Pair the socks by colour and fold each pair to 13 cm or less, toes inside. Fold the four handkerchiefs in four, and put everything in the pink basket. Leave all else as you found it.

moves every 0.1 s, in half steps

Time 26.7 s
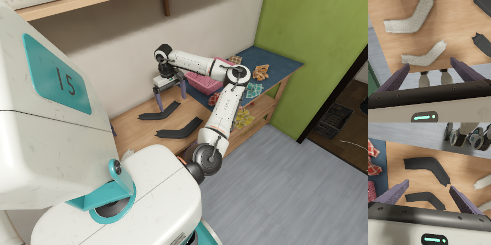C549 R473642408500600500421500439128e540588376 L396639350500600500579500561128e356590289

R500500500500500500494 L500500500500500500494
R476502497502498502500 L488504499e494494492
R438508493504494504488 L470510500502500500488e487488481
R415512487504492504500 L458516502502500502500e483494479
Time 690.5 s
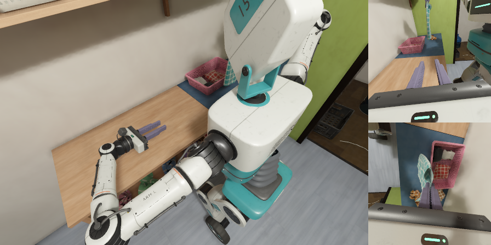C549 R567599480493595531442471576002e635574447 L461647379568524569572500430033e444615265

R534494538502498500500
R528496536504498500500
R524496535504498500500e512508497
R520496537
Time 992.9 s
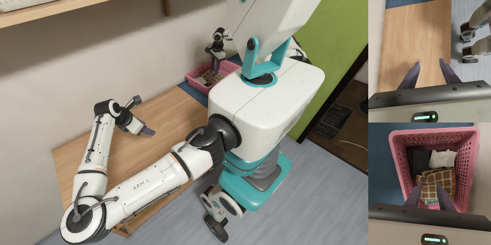C549 R539664513494599514455484588044e605583467 L446644370520589542573515433061e442595268

R532458508516496505500
R538458510516494505500
R542456510516494505500
R542458510516496503500
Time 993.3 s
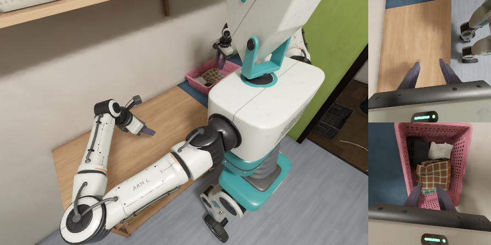C549 R547654515489596526452472583044e619581464 L446644370520589542573515433061e442595268

R526474507510498503500e533492486
R508492502
R500500500
hold
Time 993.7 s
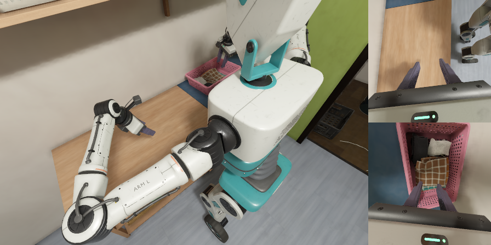C549 R550652516488595529452469582044e624580462 L446644370520589542573515433061e442596268

hold
hold
R517486475500496500505
R537472452502494500510
R543466442504492502500
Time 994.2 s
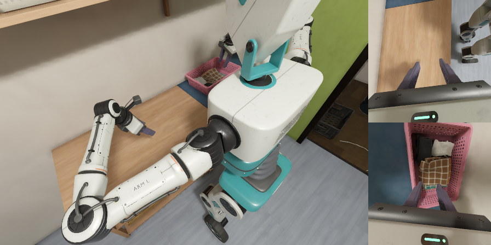C549 R552650512488595529450469581044e630581459 L445644370520589542573515433061e442596268

R539470442502492502508
R537478446500492502500
R535482448500492502505
R535488446500494502500
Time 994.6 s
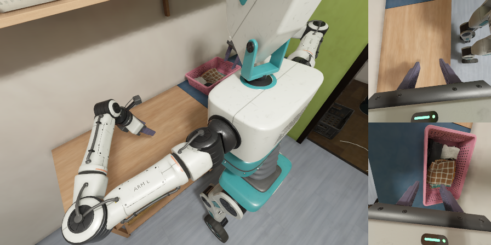C549 R562644498483594530446466577065e643587452 L446644370520589542573515433061e442596268

R533490446498496502505
R529492447
R527494449498496500505
R527496449498496502500
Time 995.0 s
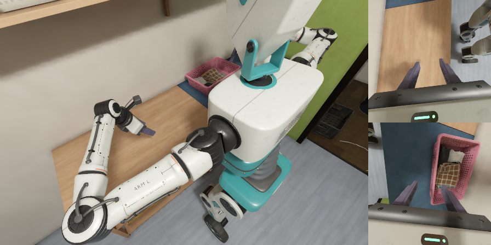C549 R568642486481594529444465575075e652593446 L446644370520589542573515433061e442596268

R525496447498496502505
R523496449
R518498455496498500500
R512500471
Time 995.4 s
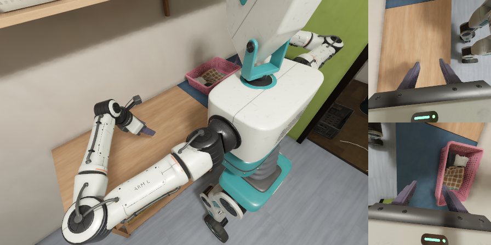C549 R573641475480594528443466574080e657599439 L446644370520589542573515433061e442596268

hold
R500502500500500500500
hold
hold
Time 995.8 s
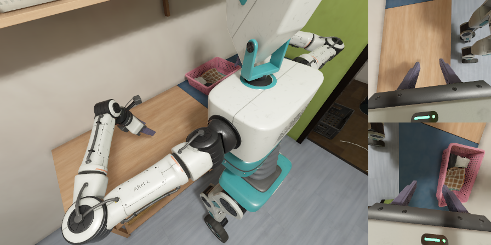C549 R574641474479594527443466574080e658600439 L446644370520589542573515433061e442596268

hold
hold
hold
hold
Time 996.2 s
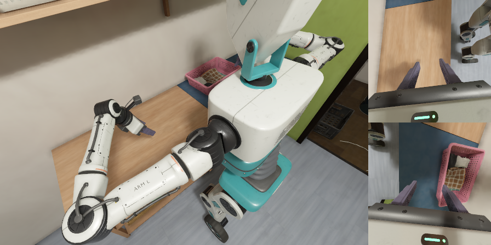C549 R574641474479594527443466574080e658599439 L446644370520589542573515433061e442596268

hold
hold
hold
hold
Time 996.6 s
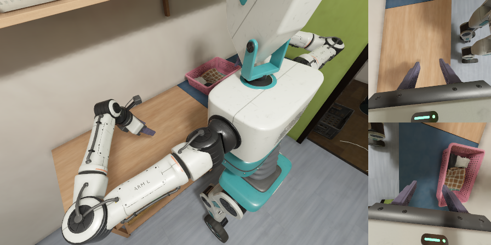C549 R574641474479594527443466574080e658599439 L446644370520589542573515433061e442596268

done
